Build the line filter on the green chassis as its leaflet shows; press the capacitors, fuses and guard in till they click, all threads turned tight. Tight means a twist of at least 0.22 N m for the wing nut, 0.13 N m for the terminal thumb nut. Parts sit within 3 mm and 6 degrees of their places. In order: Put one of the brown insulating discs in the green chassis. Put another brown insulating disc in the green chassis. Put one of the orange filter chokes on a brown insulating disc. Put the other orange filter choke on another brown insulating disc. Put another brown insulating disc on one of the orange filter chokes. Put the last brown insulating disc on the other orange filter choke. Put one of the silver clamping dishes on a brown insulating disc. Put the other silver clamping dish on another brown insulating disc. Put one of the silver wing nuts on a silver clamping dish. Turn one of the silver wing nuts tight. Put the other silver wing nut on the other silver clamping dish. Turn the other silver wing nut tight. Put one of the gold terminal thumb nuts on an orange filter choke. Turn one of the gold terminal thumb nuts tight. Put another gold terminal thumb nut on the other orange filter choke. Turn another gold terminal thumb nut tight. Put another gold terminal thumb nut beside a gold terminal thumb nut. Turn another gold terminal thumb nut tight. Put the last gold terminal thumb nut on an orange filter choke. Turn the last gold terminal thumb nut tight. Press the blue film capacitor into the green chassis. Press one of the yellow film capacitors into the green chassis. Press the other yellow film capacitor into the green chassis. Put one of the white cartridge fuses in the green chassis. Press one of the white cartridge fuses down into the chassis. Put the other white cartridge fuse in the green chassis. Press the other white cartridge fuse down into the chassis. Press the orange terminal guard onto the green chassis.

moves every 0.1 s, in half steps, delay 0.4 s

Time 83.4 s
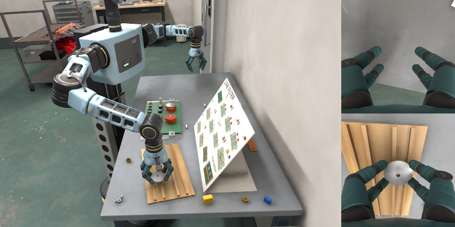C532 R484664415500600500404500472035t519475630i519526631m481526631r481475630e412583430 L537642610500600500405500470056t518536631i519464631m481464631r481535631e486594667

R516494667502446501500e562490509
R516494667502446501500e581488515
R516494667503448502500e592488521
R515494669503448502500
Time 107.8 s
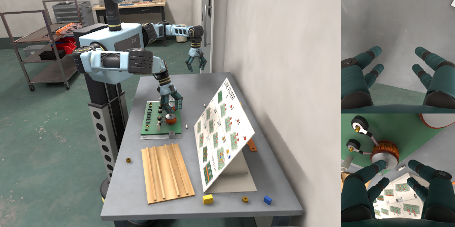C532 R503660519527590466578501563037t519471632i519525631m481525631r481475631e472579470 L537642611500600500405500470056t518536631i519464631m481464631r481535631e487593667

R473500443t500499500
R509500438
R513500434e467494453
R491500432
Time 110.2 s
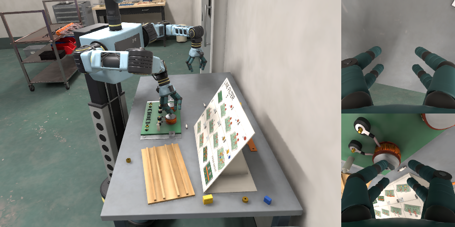C532 R497660516527590466577500563031t519477631i519525631m481525631r481475631e470577466 L538642611500600500405500470056t518536631i519464631m481464631r481535631e487593667

hold
R495500492503500502500
R496504526525500521500
R494508545548500540500
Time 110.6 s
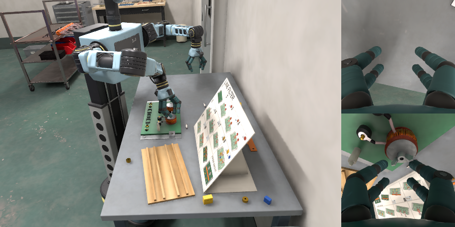C532 R498660506527590466577500563034t519475631i519526631m481525631r481475631e465576458 L537642611500600500405500470056t518536631i519464631m481464631r481535631e487593668

R493510547557500545500
R492512537551500539500
R492508525532500524500
R492504514516500512500
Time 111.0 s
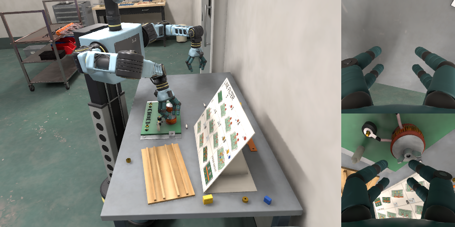C532 R497661508518596477577501563034t519475631i519525631m481525631r481475631e462577455 L537642611500600500405500470056t518536631i519464631m481464631r481535631e486593667

hold
hold
hold
hold
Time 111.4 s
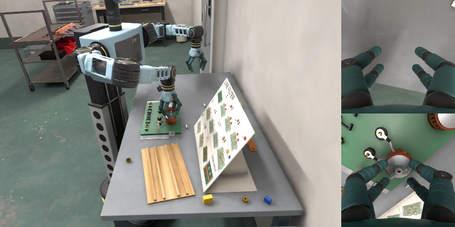C532 R495663513500600499578500563034t519475631i519525631m481525631r481475631e459582451 L537642610500600500405500470056t518536631i519464631m481464631r481535631e486593668

hold
R498498499500542500500
R498498499500582500500
R498500499500616500500
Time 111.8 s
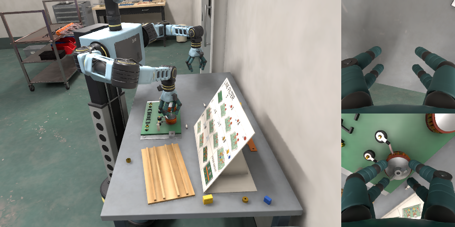C532 R495663513500600500577500563034t519475631i519525631m481525631r481475631e459582451 L537642611500600500405500470056t518536631i519464631m481464631r481535631e486593667

R497500498500624500500
R496500500500626500500
R497498501501626498500
R497498501499626497500
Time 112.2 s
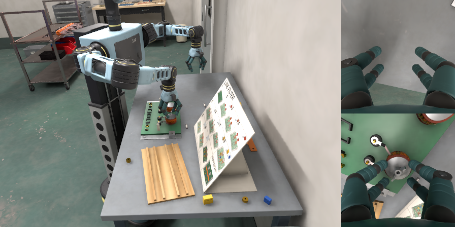C532 R495663513500600500595500531034t519475631i519525631m481525631r481475631e459583451 L537642611500600500405500470056t518536631i519464631m481464631r481535631e486593668

R497500501498626499500
R497500498500624500500e498508499
R498500499500624500500
R498498499501626498500
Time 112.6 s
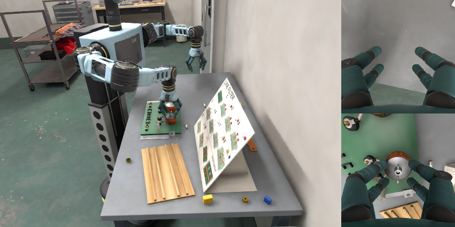C532 R495663514500600500591500458034t519475631i519525631m481525631r481475631e458585450 L537642611500600500405500470056t518536631i519464631m481464631r481535631e486593668

R498500499500626500500t500505500i500495500m500495500r500505500
R496500500500626500500
R496500500500618500500t500505500i500495500m500495500r500505500
R497498501500584500500t500505500i500495500m500495500r500505500
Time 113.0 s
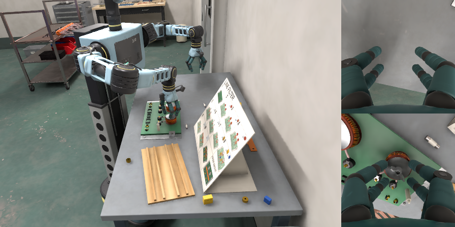C532 R496663513500600500538500408034t519475631i519525631m481525631r481475631e458587450 L537642611500600500405500470056t518536631i519464631m481464631r481535631e486593668

R498500499500544500500t500505500i500495500m500495500r500505500
Rt500505500i500495500m500495500r500505500
Rt500505500i500495500m500495500r500505500
Rt500505500i500495500m500495500r500505500
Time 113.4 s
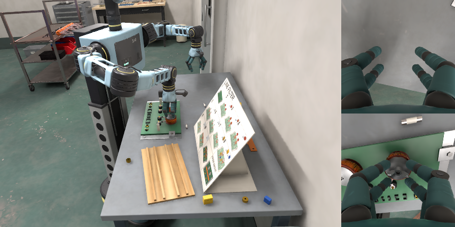C532 R495663514500600500471500404022t519481631i519520631m481519631r481481631e457589450 L537642611500600500405500470056t518536631i519464631m481464631r481535631e486593668

Rt500505500i500495500m500495500r500505500
Rt500501500i500499500m500499500r500501500
Rt500506497i500490496m500490496r500511496
Rt500501500i500498500m500498500r500502500
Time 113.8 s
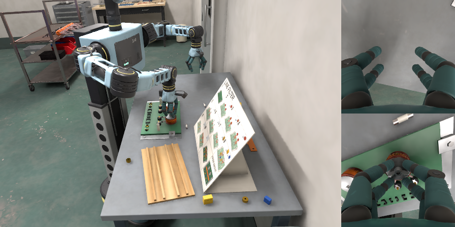C532 R495663513500600500465500406010t519488631i519514631m481513631r481486631e457590450 L537642611500600500405500470056t518536631i519464631m481464631r481535631e486593668

Rt500505498i500493497m500493497r500508497
Rt500509496i500487494m500487494r500514493
Rt500498501i500502501m500502501r500498501
Ri500503502m500503502
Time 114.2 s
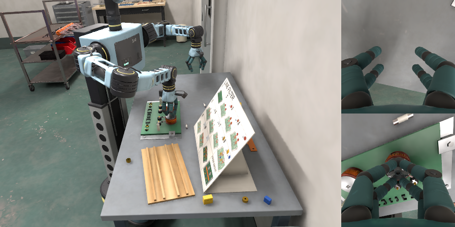C532 R495663513500600500466500406000t519492630i519507629m481507629r481493630e457590450 L537642611500600500405500470056t518536631i519464631m481464631r481535631e486593668

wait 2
R496498500498538499500e502498501
R496498500498578499500
R497498501500608500500
R498500499500616500500
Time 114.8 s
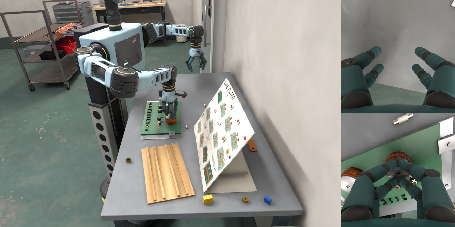C532 R495663513500600500466500406002t519491631i519509631m481509631r481491631e457590450 L537642611500600500405500470056t518536631i519464631m481464631r481535631e486593668

R498500499500616500500
R498500499500616500500
R498500499500616500500e497510498
R498500499500618500500i500502501
